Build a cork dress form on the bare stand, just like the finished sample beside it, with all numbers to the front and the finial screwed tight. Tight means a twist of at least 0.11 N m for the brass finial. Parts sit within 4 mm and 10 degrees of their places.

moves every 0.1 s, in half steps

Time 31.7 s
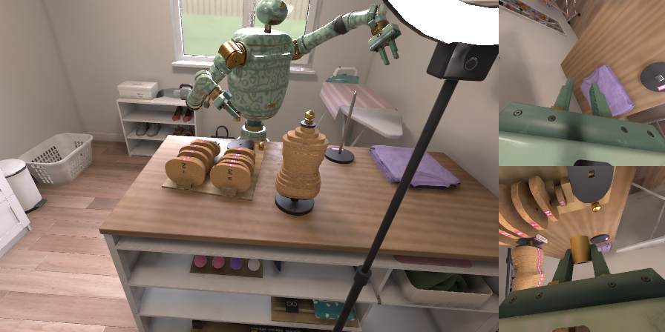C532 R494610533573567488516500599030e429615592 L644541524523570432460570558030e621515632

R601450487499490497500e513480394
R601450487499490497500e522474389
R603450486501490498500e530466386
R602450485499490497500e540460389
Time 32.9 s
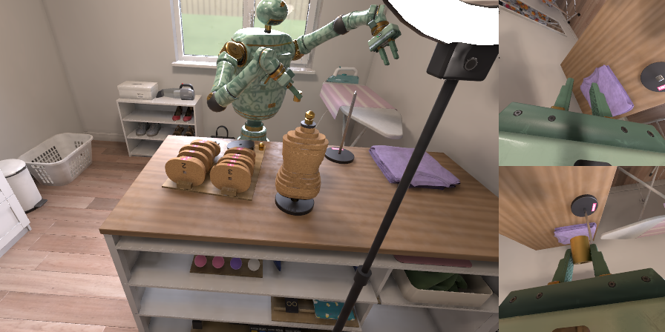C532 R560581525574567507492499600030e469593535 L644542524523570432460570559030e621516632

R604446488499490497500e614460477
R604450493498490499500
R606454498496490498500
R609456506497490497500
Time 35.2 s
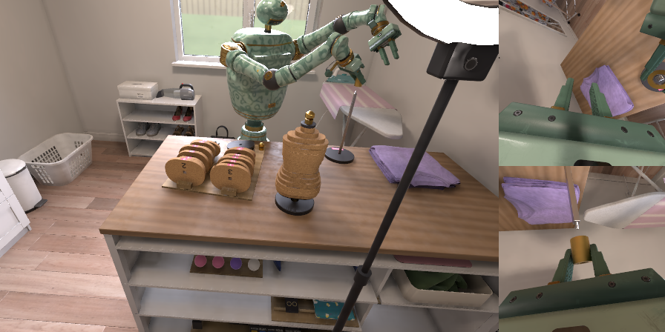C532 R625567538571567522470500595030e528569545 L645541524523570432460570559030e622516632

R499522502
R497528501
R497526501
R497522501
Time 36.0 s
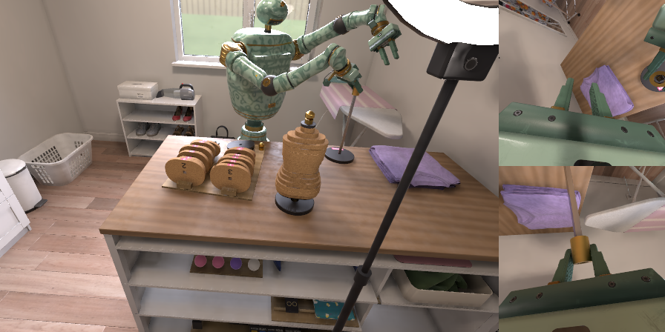C532 R624577538571567522470500595030e526576546 L645541524523570432460570559030e622516632

R498502499
hold
hold
R499528502
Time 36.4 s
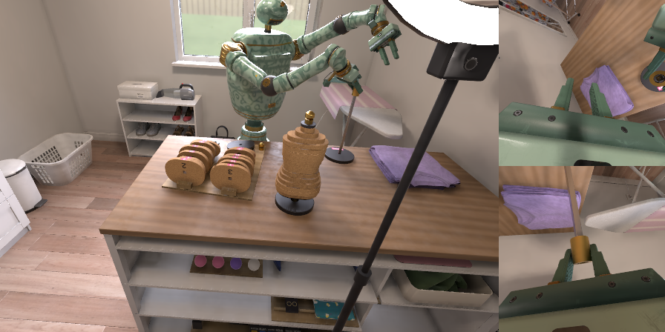C532 R624577538571567522470500595030e526576546 L644541524523570432460570559030e621516632

R499560502
R499584502
R500594500
R500600500
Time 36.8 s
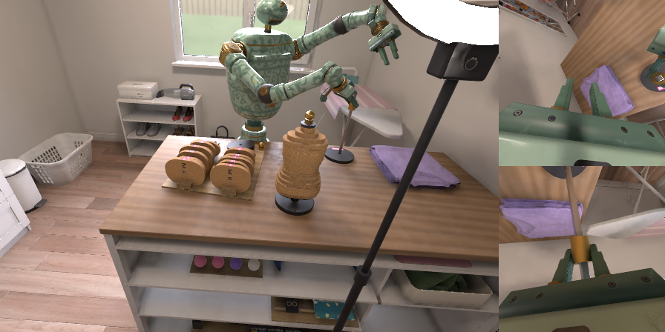C532 R624596538571567523470500595030e524586548 L644541524523570432460570559030e622516632

R500600500
R500602500
R501600498
R501600498
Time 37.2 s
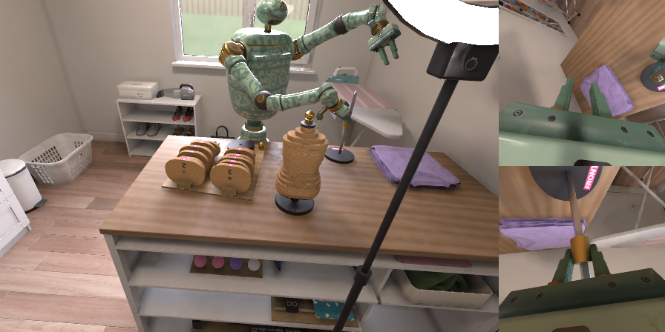C532 R624618538571567523469500595030e521596552 L644541524523570432460570559030e621516632

R503602499
R503600499
R503600497
R503596497
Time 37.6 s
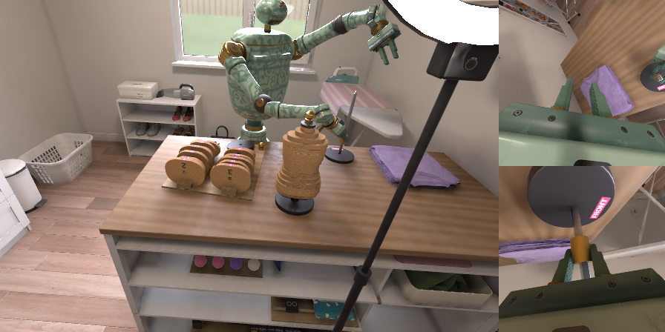C532 R624640538571567523469500595030e520602557 L644541524523570432460571558030e621516632

R503586497500502500500
R503564497
R503544497500502500520
R503522497
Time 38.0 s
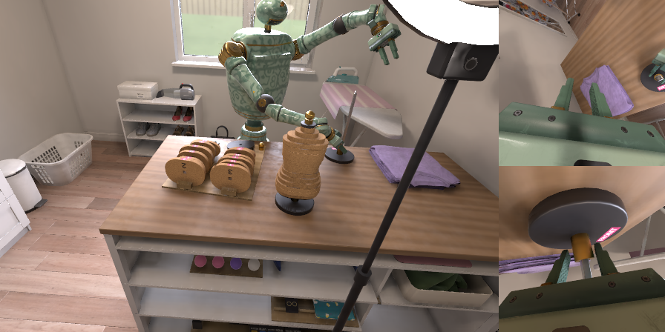C532 R624653538571567523470500595050e523602560 L644541524523570432460570559030e622516632

hold
R500498500
hold
hold
hold
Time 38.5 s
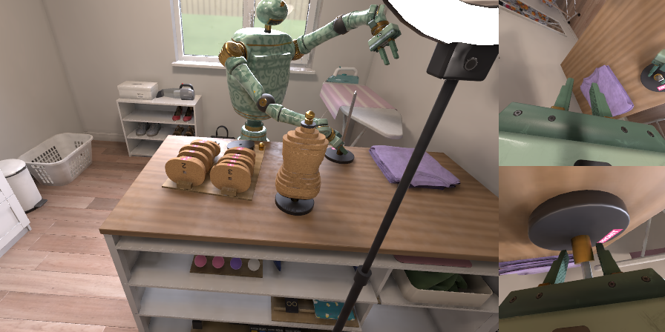C532 R624653538571567522470500595050e524602561 L644541524523570432460570559030e622516632

R486486496
R472470494499498502500
R466452493
R465440495498494499506
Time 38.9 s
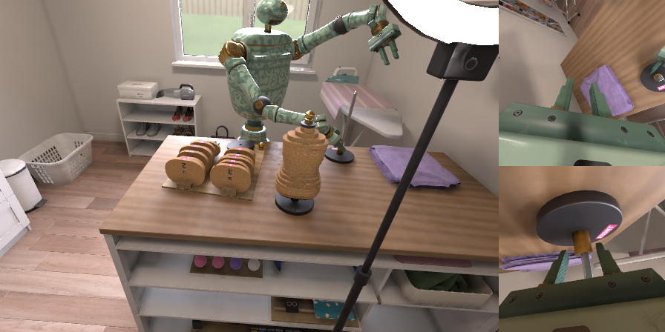C532 R620647536570567522470500595050e518605558 L644541524523570432460570559030e622516632

R458440501498480499500
R451446506498468499505
R451460506498462499500
R450472508498460499505
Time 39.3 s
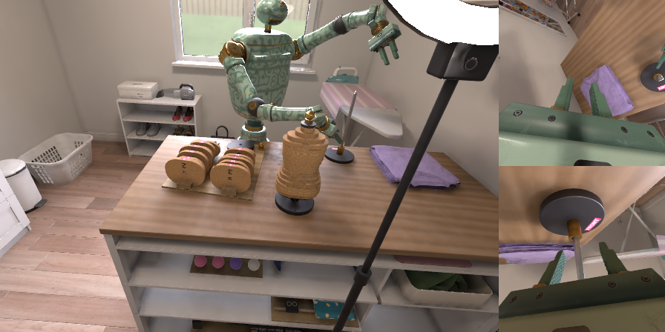C532 R611636537565568534452502588061e512605553 L644541524523570432460570559030e622516632

R452478509499458497500
R452478509499458497505
R452480509498460499500
R449482510496460498505
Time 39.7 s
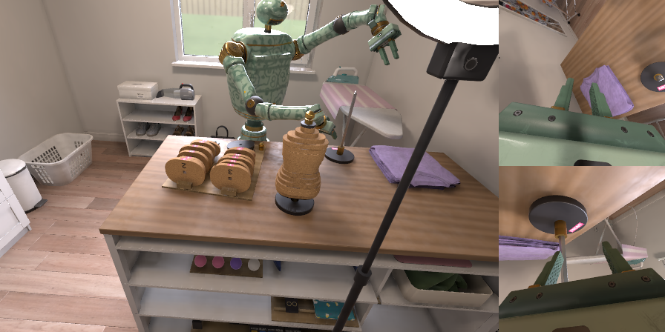C532 R601632538554567550429504571071e510601549 L644541524523570432460570559030e622516632

R448482509496460498500
R448482509498460499504
R448482509498460499500
R447482511498458499504
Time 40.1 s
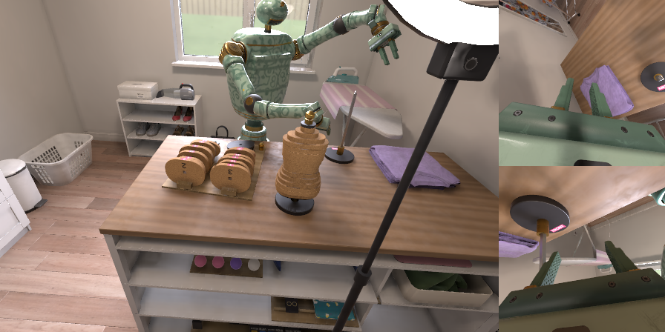C532 R590628540539568562412506548080e508598545 L644541524523570432460570559030e622516632

R445484510496458498500
R445486510496460498505
R445488510498460499500
R445488510498460499504
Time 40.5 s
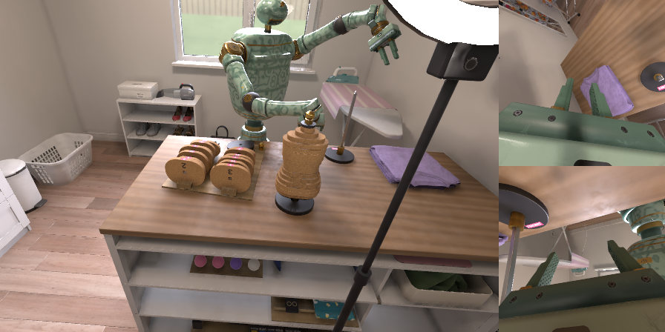C532 R578626541521569569403508521089e506595542 L644541524523570432460570559030e622516632

R442488511496460498500
R442488511496460498503
R440490510498458499500e476466471
R442492511498460499503e470458469
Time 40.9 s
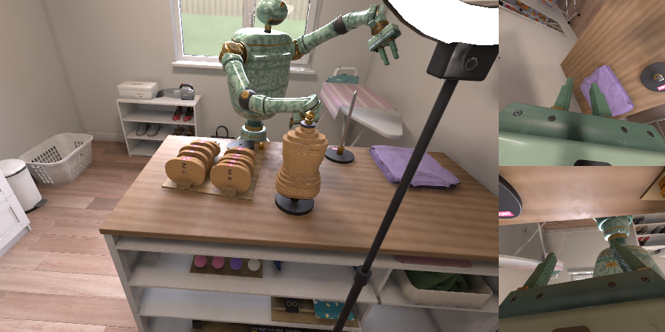C532 R566624543501571570401510491096e501590537 L644541524523570432460570559030e622516632

R440492512496460498500e469460471
R440492512496460498503e470462475
R437496513496460500500e471462476
R437496513496460500503e470450475
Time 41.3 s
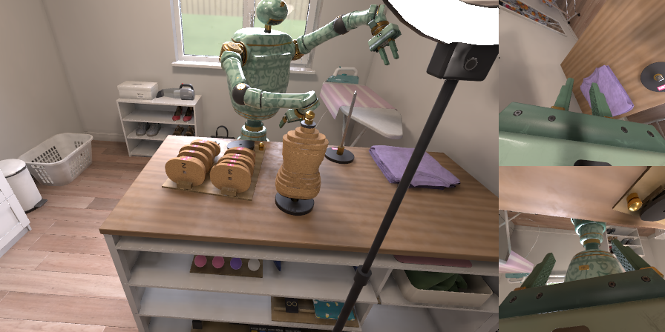C532 R553623546482574565407510463102e494582531 L644541524523570432460570559030e622516632

R437498513496460498500e470442475
R437500513496462498500e471454482
R436502515496462500500e470472488
R436502515496462500504e472474489
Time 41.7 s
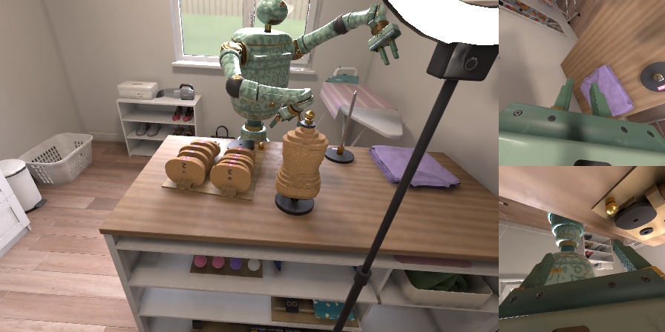C532 R540623548466576555421509439105e487574527 L644541524523570432460570559030e622515632

R433506516495460498500e469472490
R433506518495460498500e468478494
R432508519495462498500e467486496
R431512521494462499500e469488497
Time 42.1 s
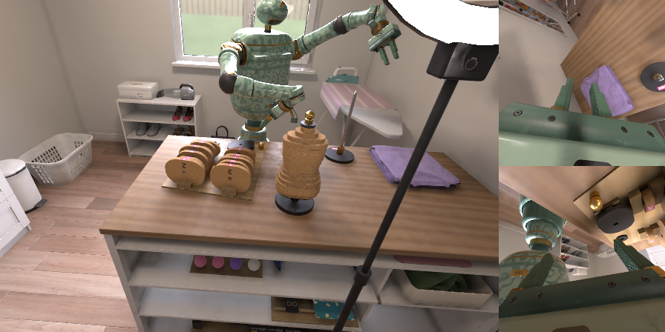C532 R526624552454579540442507419109e480569526 L644541524523570432460570559030e622516632

R431516521492462498500e465494499
R430520523493462497500
R427526526493462497500
R427532526492464498500
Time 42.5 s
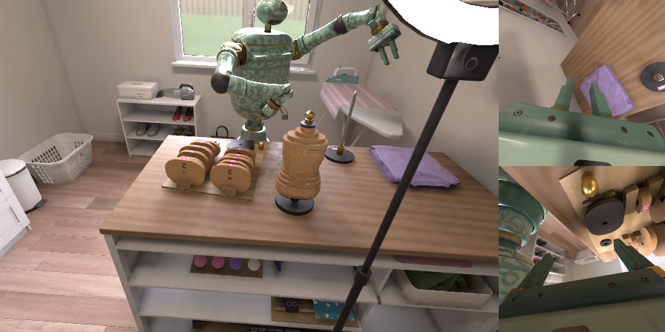C532 R511629556447582521467503406109e471570526 L644541524523570432460570559030e622515632

R437536522494474499500
R453536516498484499500
R472524509
R489508504500498500500
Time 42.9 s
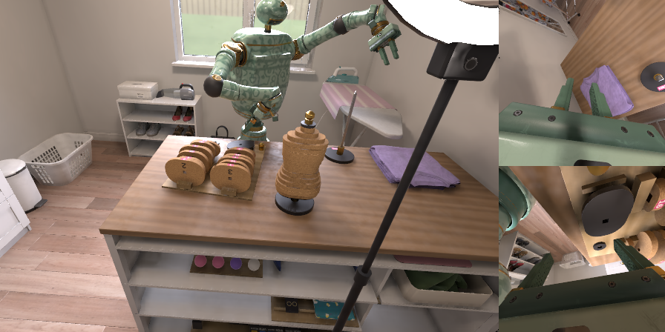C532 R501636559445583512480501402109e464575528 L644541524523570432460570559030e622515632

hold
hold
hold
R492518503
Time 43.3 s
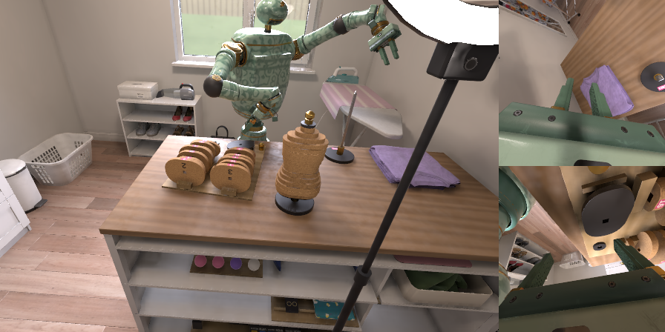C532 R501636560445583511481501402109e464575528 L644541524523570432460570559030e622515632

R483538503499500502500
R479550503
R478552505497500501500
R480548504
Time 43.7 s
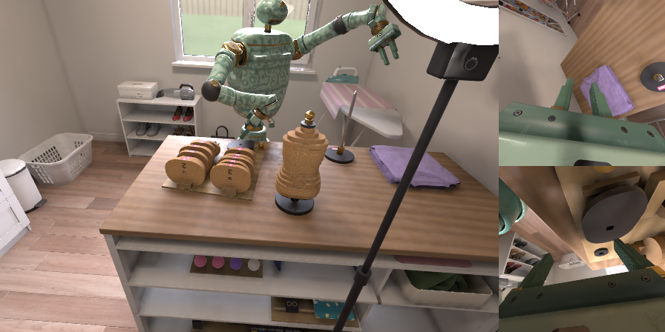C532 R496646560444582511481500402109e461581531 L644541524523570432460570559030e622515632

R488538503
R493530501
R497522501
R499510502
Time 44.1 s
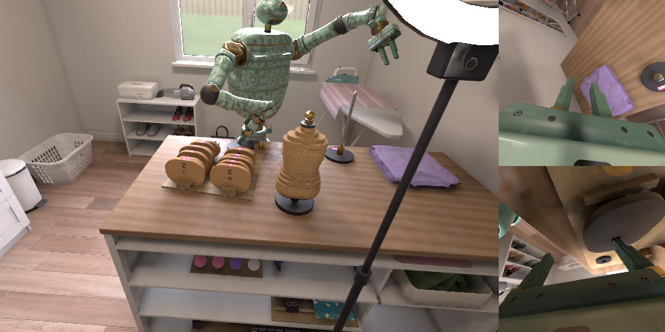C532 R494653560444582510480499402109e459586533 L644541524523570432460570559030e622515632

R501502503
R503500512
R503500521
R504498526
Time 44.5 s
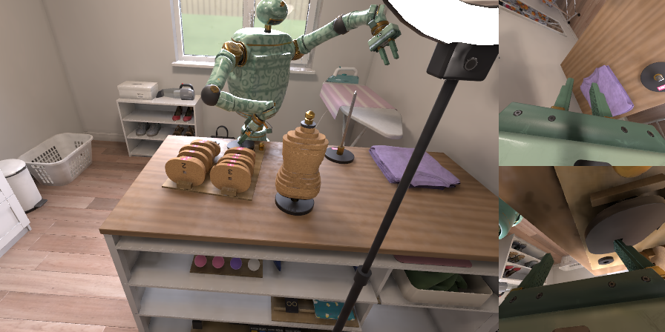C532 R495653563444582510481499402109e461586533 L644541524523570432460570559030e622515632

R504494524
R502482510
R498470490
R494476464
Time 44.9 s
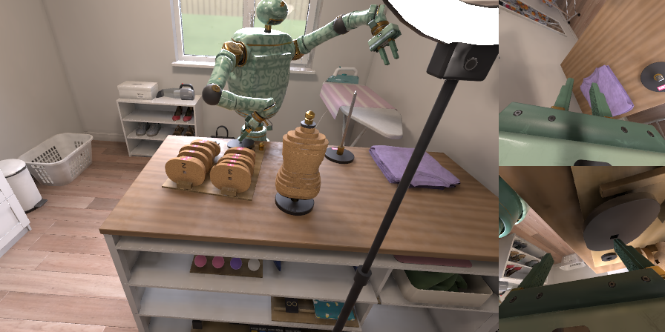C532 R495650564445583510481499402109e461585532 L644541524523570432460570559030e622515632

R491490443
R489496438
R490496445
R495498467
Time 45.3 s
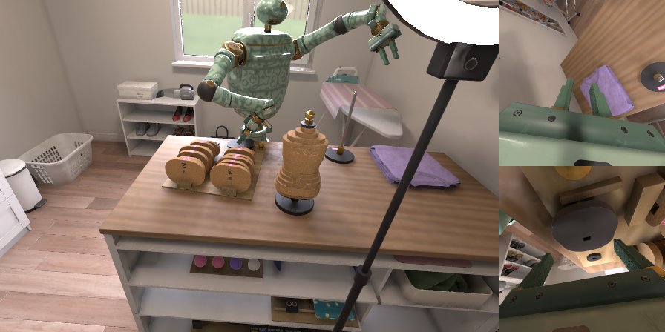C532 R494648552444582511480499402109e457581532 L644541524523570432460570559030e622515632

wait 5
R500500500
hold
hold
hold
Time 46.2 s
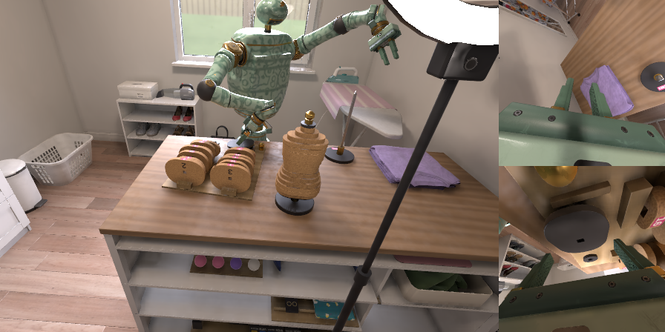C532 R494648551444582510481499402109e456581532 L644541524523570432460570559030e622515632

R495514502
R490526502
R493532501
R500528500
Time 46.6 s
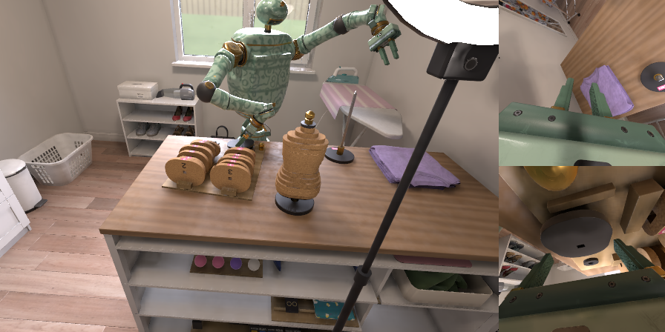C532 R492653551444582510481499402109e456583533 L644541524523570432460570559030e622515632

R503516499
hold
hold
R499500502500498500479
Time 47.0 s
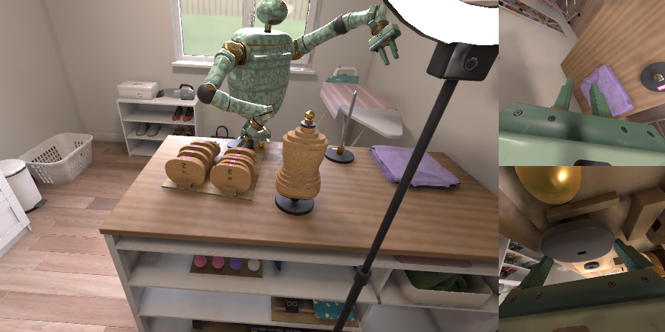C532 R493655551444582510481499402109e456585534 L644541524523570432460570559030e622515632

hold
hold
hold
R500496500
R499474502500502500500
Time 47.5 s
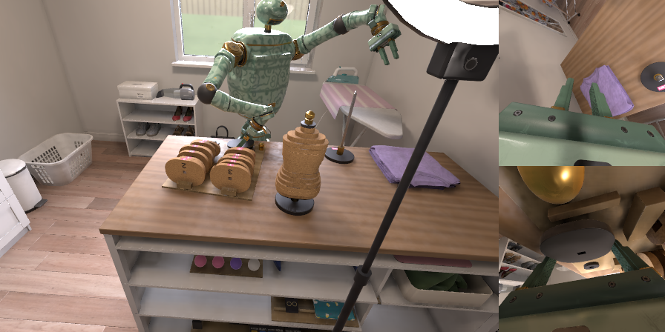C532 R493655551444582510481499402100e456585534 L644541524523570432460570559030e622515632

R500454504500506500500
R505456513500518500500
R509470524502530501500
R510480527504536500500
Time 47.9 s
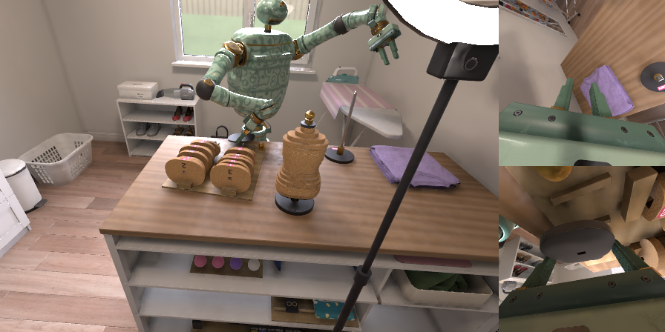C532 R494647553446582517469499405100e455579532 L644541524523570432460570558030e622515632

R513484528504538500500
R516484527503538499500
R520482524503538499500
R522480523504538500500
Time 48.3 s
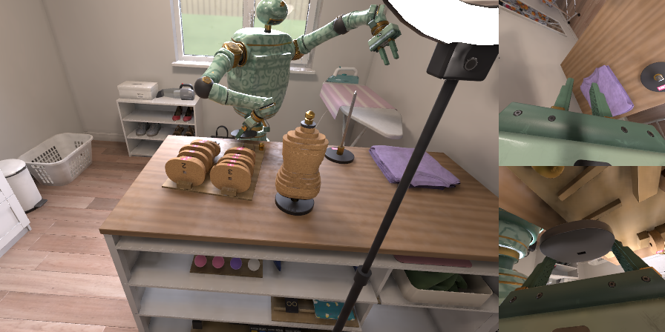C532 R497644559454582533444502417100e454578532 L644541524523570432460570559030e622515632

R526478521504540500500
R529474518503540499500
R532472517503538499500
R535472514503538499500
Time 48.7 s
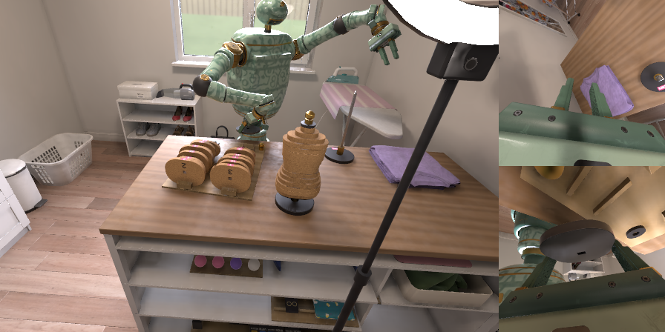C532 R503639563466582547423503437100e452576532 L644541524523570432460570559030e622515632

R541468512503538499500
R544464509503538499500
R549460507504538500500
R554458503504538500500
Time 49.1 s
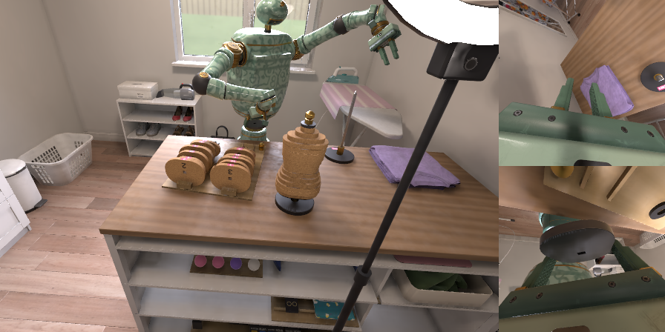C532 R513631565481580556408505461100e452573531 L644541524523570432460570559030e622515632

R560456499503538499500
R561452497503538499500
R561452497503540499500
R563452498503540497500
